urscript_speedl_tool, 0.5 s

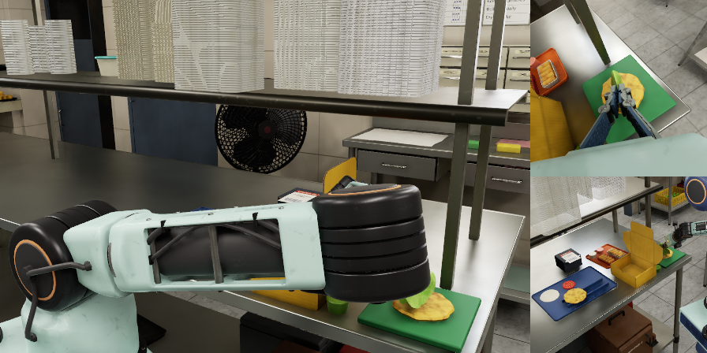R 284 448 855, 57 70 44, 61 0 -79, 2. Base. Camera 532, 0 27 96, 100 1 0

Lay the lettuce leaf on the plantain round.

speedl(in_tool([-0.012, 0.001, 0.060, 0.00, 0.00, 0.00]), a=5)
rq_move(255)
set_base([0.000, 0.000, 0.000])
